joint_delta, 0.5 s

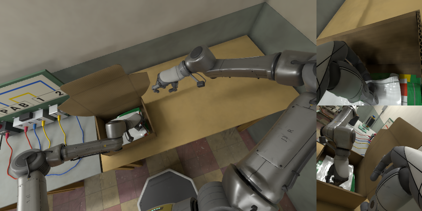R joints 117 85 -141 110 1 37 77, 552 -257 1101, 7 25 -97, 25 93 26, 27, tips 15 20 123, 17 81 124, 7 47 81, -11 43 72. L joints 70 35 -95 112 36 -43 59, 530 -72 842, -6 -3 -100, -56 83 1, 0, tips 19 -44 121, 20 -57 122, 7 -49 68, -11 -47 60. Torso joints 738. Base. Camera 214 -173 1693, 43 -5 -90, -36 -92 -12

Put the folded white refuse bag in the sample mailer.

R500500500500500500500499t500500500m500500500r500500500 L502492502498502495503500t503472485i506525482m500500500r500500500 B500500500
